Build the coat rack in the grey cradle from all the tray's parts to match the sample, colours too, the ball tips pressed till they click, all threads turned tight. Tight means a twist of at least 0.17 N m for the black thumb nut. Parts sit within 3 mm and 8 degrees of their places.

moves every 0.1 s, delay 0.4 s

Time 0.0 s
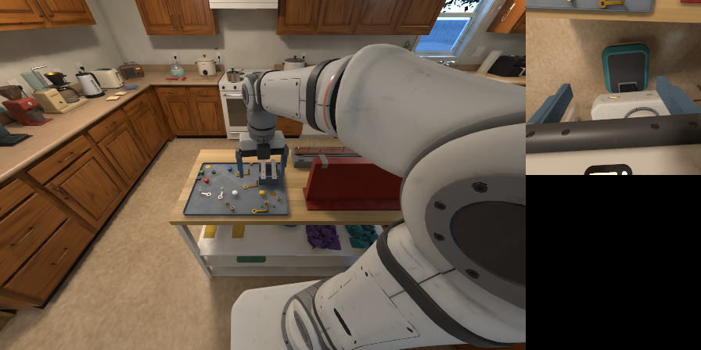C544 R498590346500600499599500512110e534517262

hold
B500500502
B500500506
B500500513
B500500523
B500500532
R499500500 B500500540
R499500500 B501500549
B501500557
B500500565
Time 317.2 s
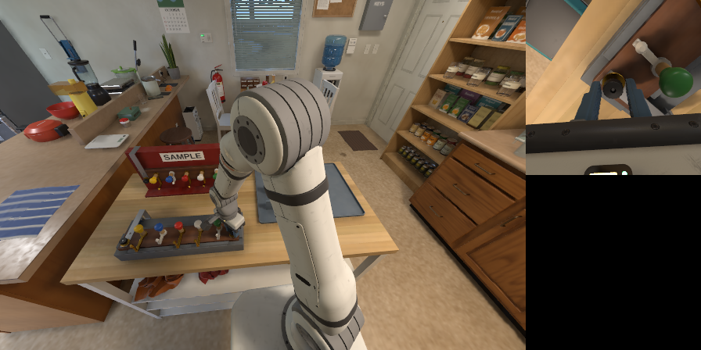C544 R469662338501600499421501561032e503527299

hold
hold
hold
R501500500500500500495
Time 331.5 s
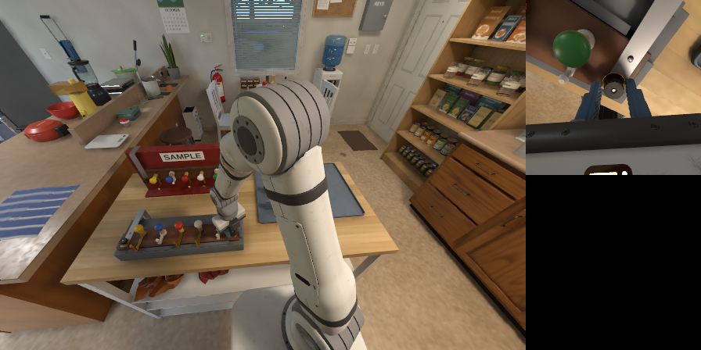C544 R469662338500600499568500573032e503527299

R500500500500438500500
R500499500500438500500
R500499500500438500500
R500500500500438500500
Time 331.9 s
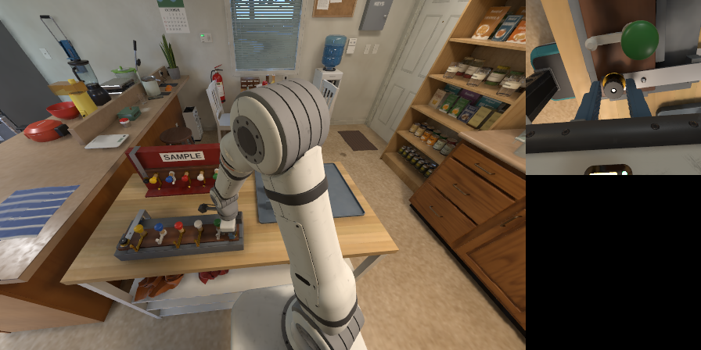C544 R469662338500600499486501599032e503527299

R500500500500438500500
R500500500500438500500
R501500500500438501500
R501500500500451501500
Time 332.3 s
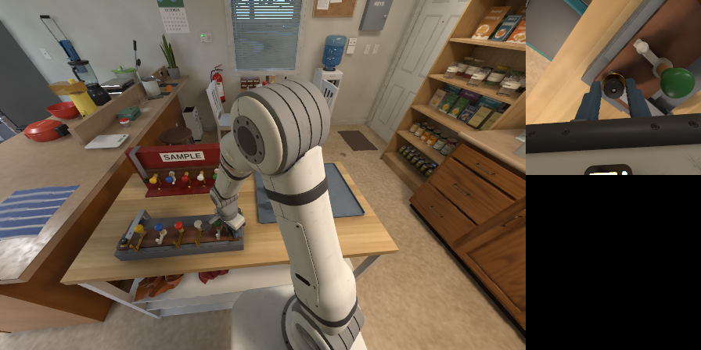C544 R469662338501600499421501561032e503527299

R500500500500474500500
hold
hold
hold
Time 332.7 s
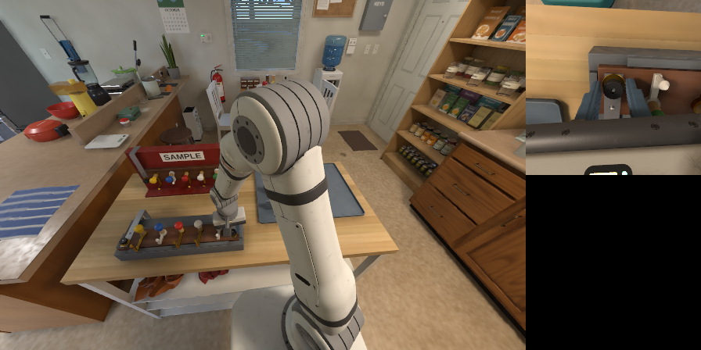C544 R469662338501600499403500477032e503527299

R501500500500500500495
hold
R500499500500500500495
R500499500500501500495
hold
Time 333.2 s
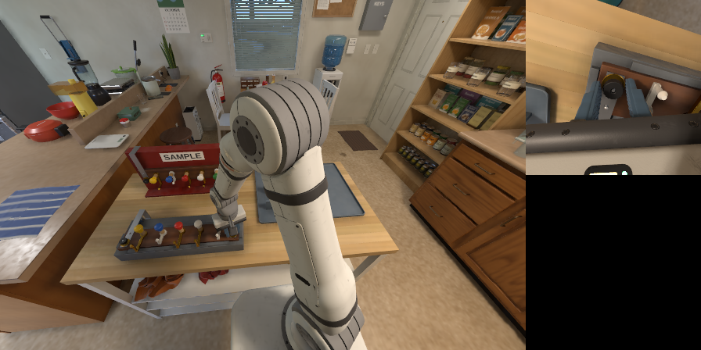C544 R469662338501600499410500456032e503527299

R500500500500500500495
R500500500500500500495
hold
R500500500500513500495
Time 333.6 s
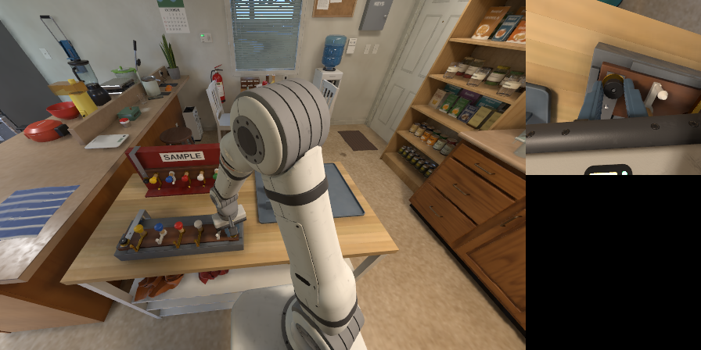C544 R469662338501600499410500456026e503527299

R500500500500536500504
R500500500500554500500
R500500500500561500500
R500500500500562500500
R500500500500562500500
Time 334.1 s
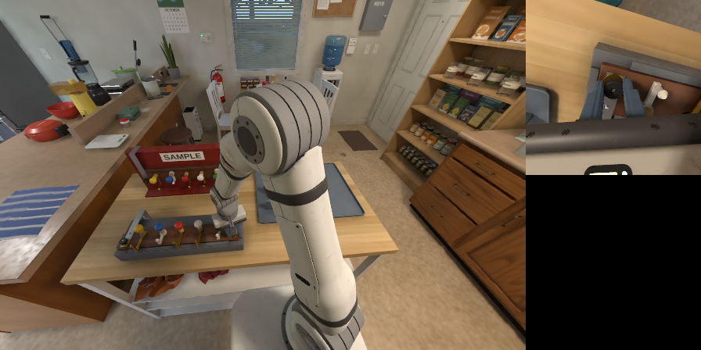C544 R469662338501600499409500458024e503527299

R500500500500562500500
R500500500500563500500
R500500500500563500500
R501500500500562500500
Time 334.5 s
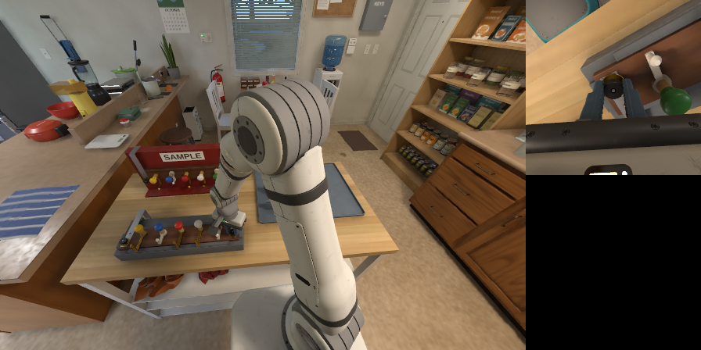C544 R469662338500600499409501541024e503527299

R501500500500562500500
R501500500500562500500
R501500500500562500500
R501500500500562500500
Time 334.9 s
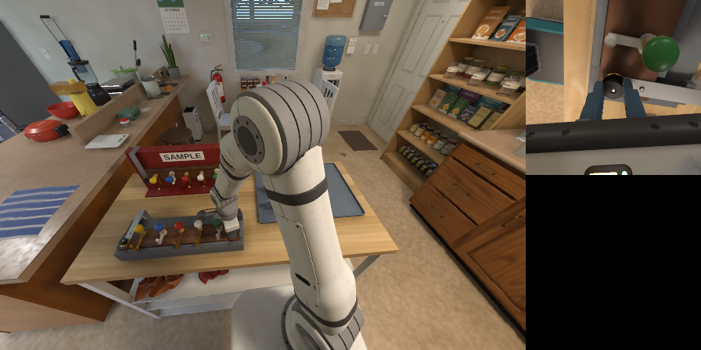C544 R469662338500600499464501593024e503527299

R501500500500562500500
R501500499500562500500
R501500499500562500500
R501501499499562500500
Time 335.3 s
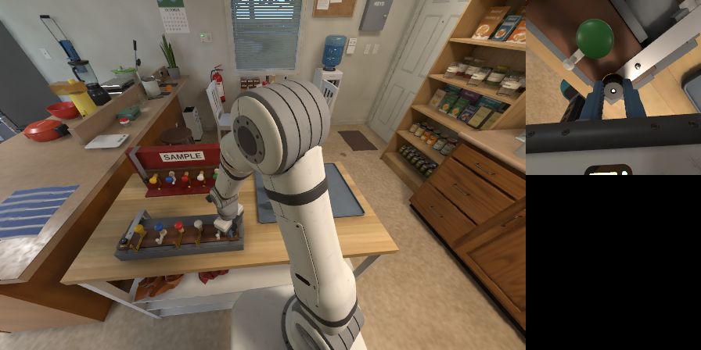C544 R469662338500600500550500587024e503527299

R500501499499562500500
R500501499500562500500
R500501499500563500500
R500501499500563500500
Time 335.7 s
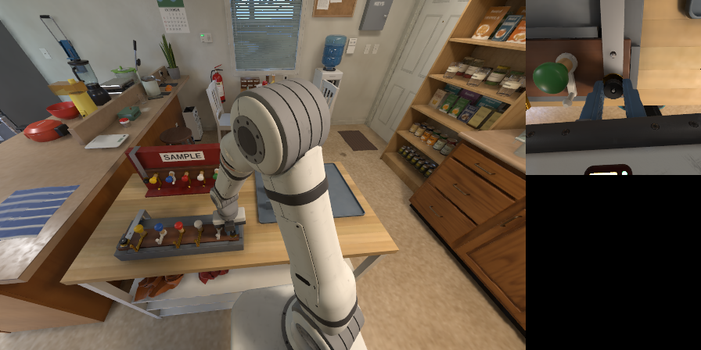C544 R469662338500600500600500506024e503527299

R500501499500562500500
R500501499500562500500
R500501499500562500500
R500501499500562500500
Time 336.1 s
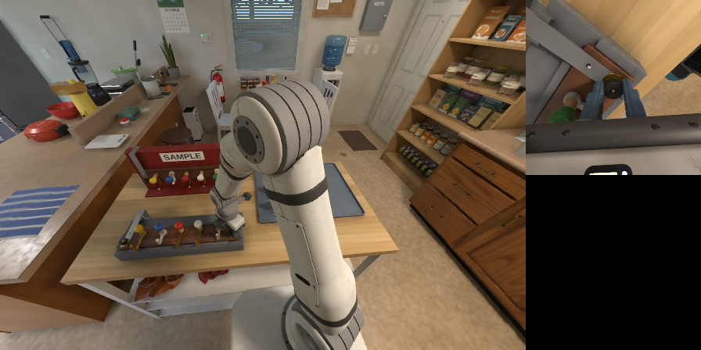C544 R469662338500600500567500426024e503527299

R500501500500549500500
R500501500500525500500
R500501500500507500500
hold
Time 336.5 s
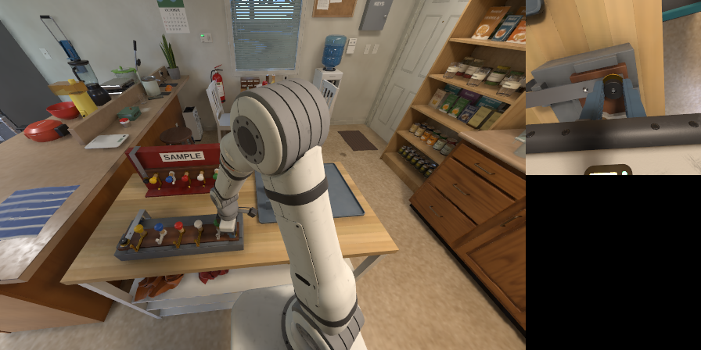C544 R469662338501600500485500401024e503527299

hold
R500501500500500500510
R500501500500500500508
hold
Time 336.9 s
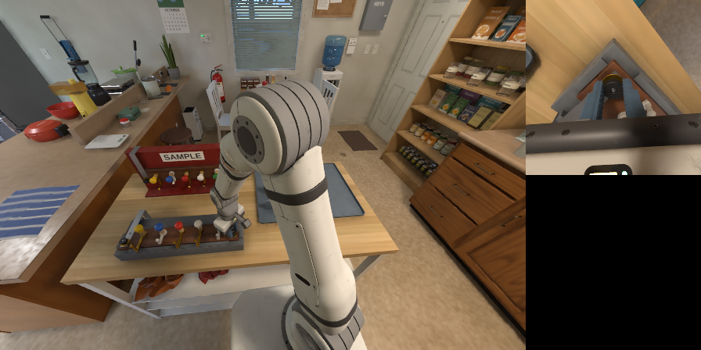C544 R469662338501600500444500417024e503527299

hold
R500499500500486500500
R500499500500463500500
R500499500500446500500
R500500500500439500500
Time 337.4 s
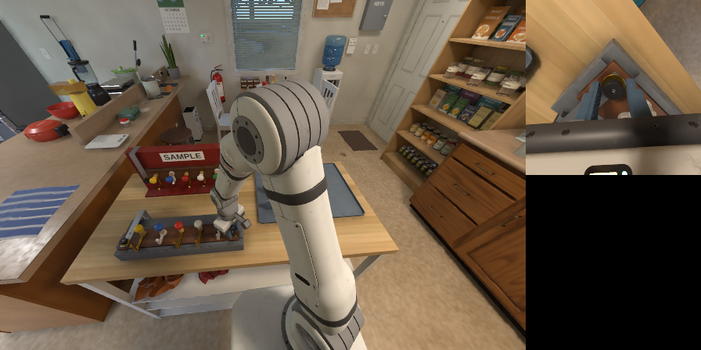C544 R469663338501600500444500417032e503527299

R500500500500438500500
R500500500500438500500
R499500500500438500500
R499500500499438500500
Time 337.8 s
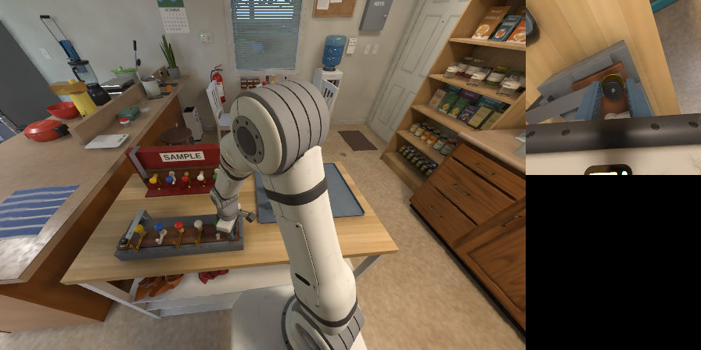C544 R469663338501600500484500401032e503527299

R500499501499438500500
R500499501500439500500
R500500500500439500500
R500500499500438500500
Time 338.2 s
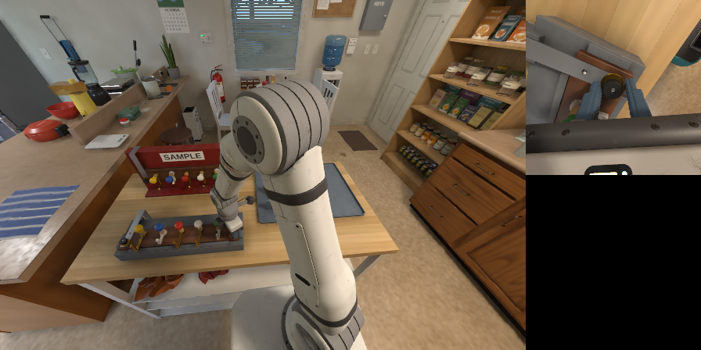C544 R469663338501600500567500425032e503527299

R500500500500438500500
R500500500500438500500
R500500499500438500500
R500500499500438500500
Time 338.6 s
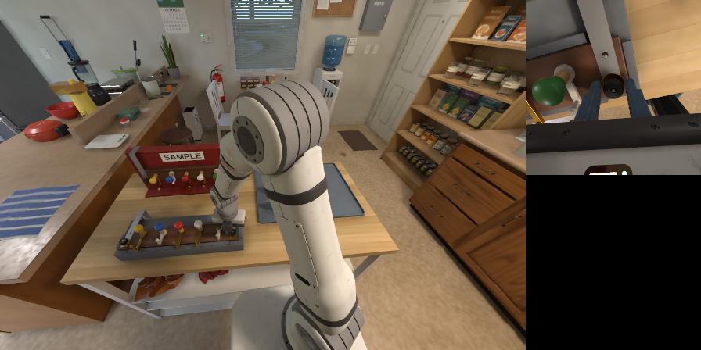C544 R469662338501600500600499504032e503527299

R500500500500438500500
R500500500500438500500
R500500500500439500500
R500499500500439500500
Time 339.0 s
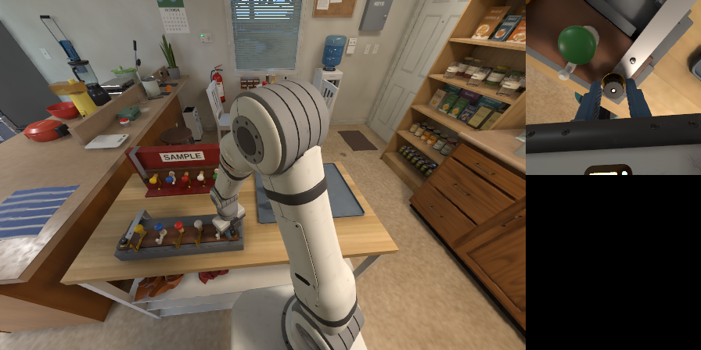C544 R469663338500600499560500580032e503527299

R500499500500438500500
R500500500500438500500
R500500500500451500500
R500500500500475500500
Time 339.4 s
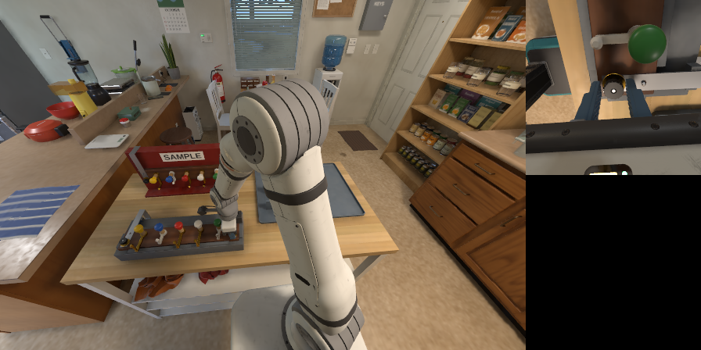C544 R469663338500600499477501597032e503527299

hold
hold
R500500500500500500493
hold
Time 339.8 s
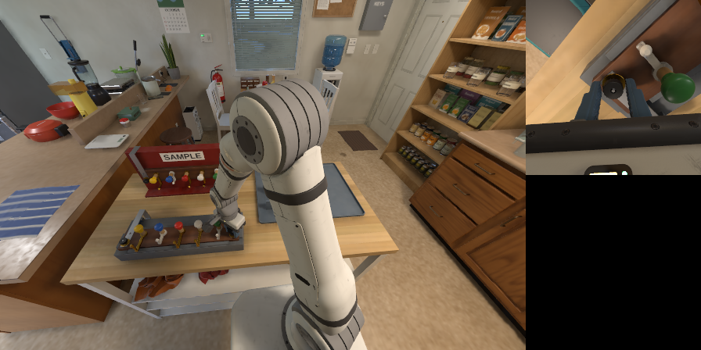C544 R469663338501600499413501549032e503527299

hold
R500500499500500500493
hold
R500500500
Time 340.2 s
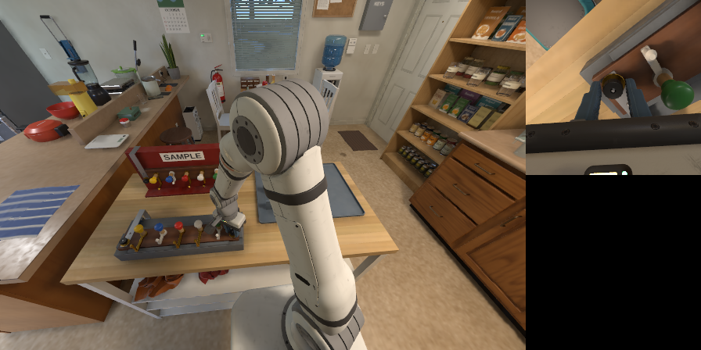C544 R469663338501600499410501544030e503527299

hold
R500500500500500500493
R500500500500500500504
hold
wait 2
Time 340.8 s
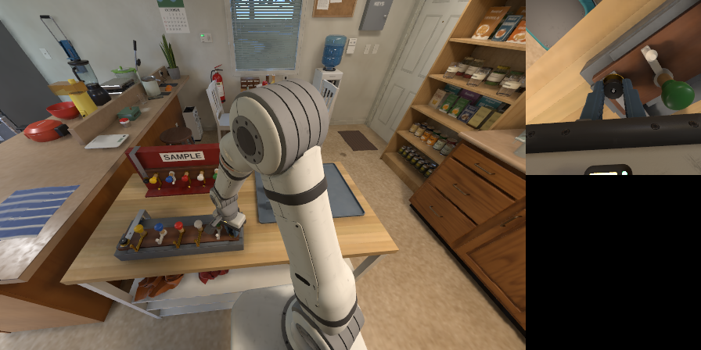C544 R469663338501600499410501544023e503527299

hold
R500500500500524500500
R500500500500547500500
R500500500500558500500
R500500500500558500500
R500500500500559500500
R500500500500559500500
R500500500500559500500
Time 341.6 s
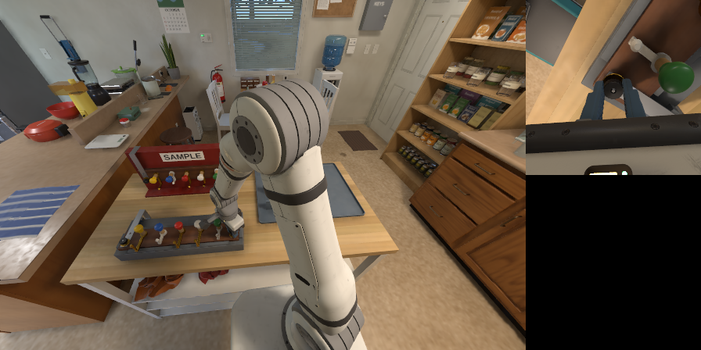C544 R469663338501600499436501577023e503527299

R500500500500559500500
R501500500500559500500
R501500500500559500500
R501500500500559500500
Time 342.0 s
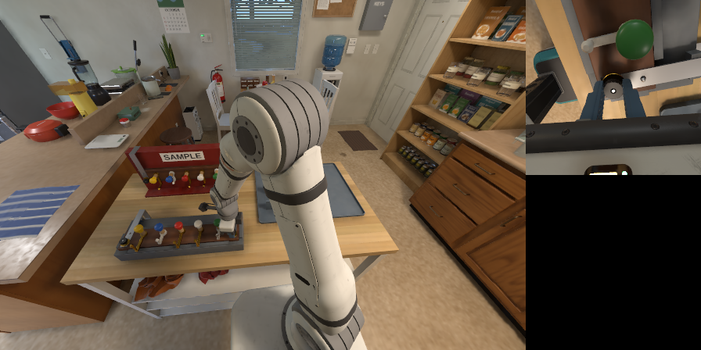C544 R469663338500600499504501600023e503527299

R501500500500559500500
R500500499500559500500
R500500500500556500500
R500500500500537500504
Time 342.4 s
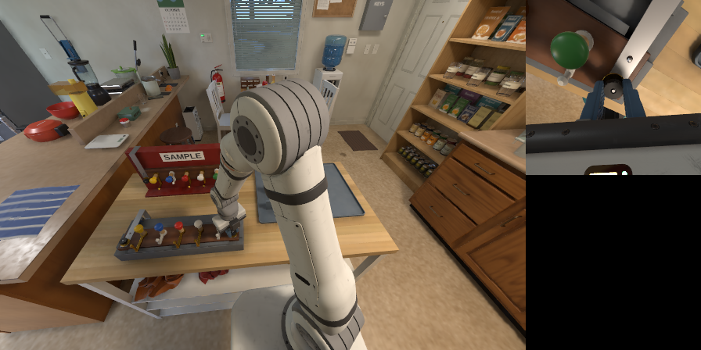C544 R469663338500600499583500556023e503527299

R500500500500515500500
R500500500500503500504
hold
hold
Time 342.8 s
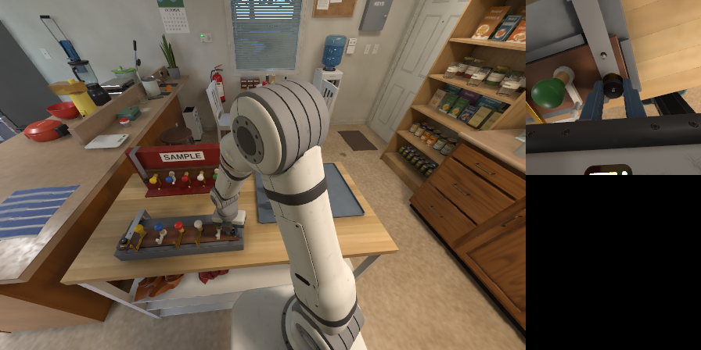C544 R469663338500600500598500480023e503527299

hold
hold
R500500500500500500538
hold
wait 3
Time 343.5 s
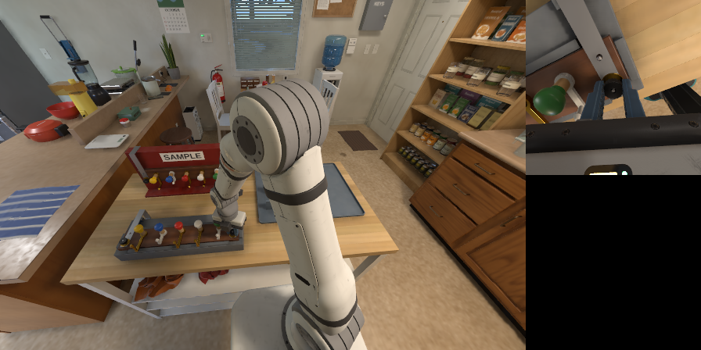C544 R469663338500600500597500475022e503527299

hold
hold
hold
R500494500
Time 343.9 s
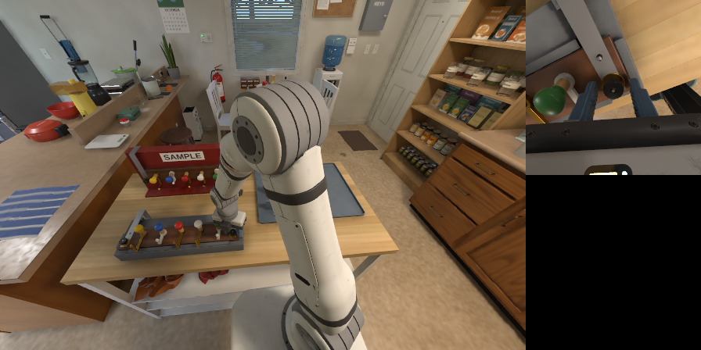C544 R469663338500600500597500475042e503527299

R500484500
R501472500
R501461500
R503455503
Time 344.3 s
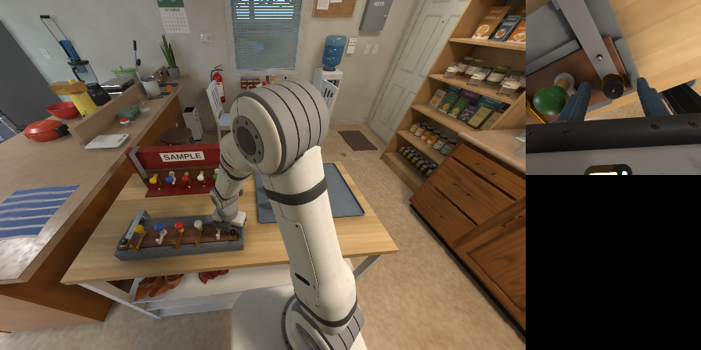C544 R469663338500600500597500475060e503527299

R509453508
R517453515
R523453521
R522458521
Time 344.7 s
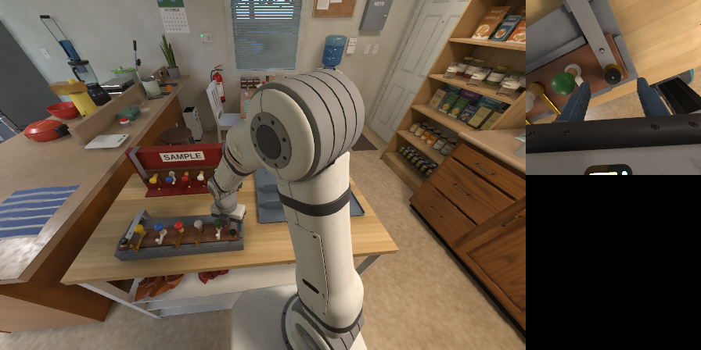C544 R469650338500600500597500475060e509523293

R517467515
R510479509
hold
R501498501
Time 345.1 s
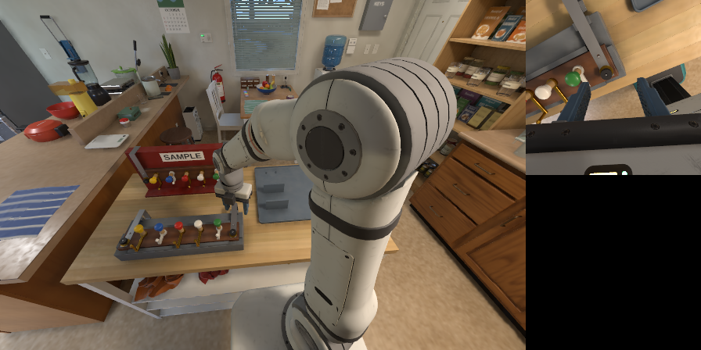C544 R477631345500600500597500475060e519519283

hold
hold
hold
hold
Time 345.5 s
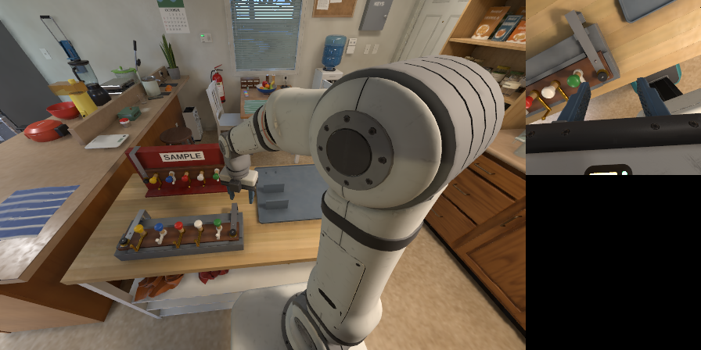C544 R480623348500600500597500475060e523518280

hold
hold
hold
hold
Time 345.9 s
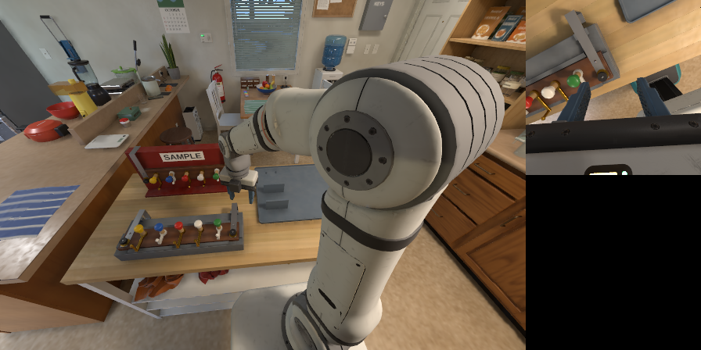C544 R480623348500600500597500475060e523518280

hold
hold
hold
hold
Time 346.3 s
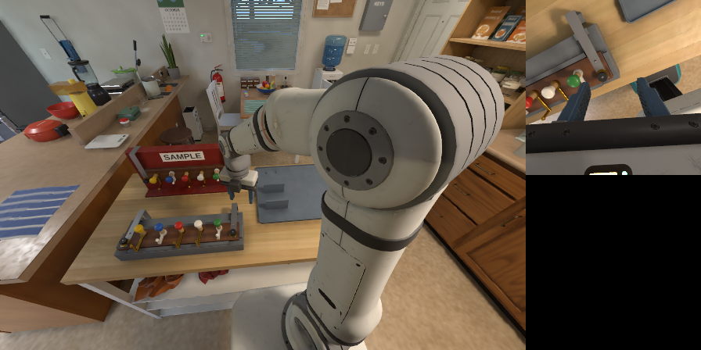C544 R480623348500600500597500475060e523518280

done
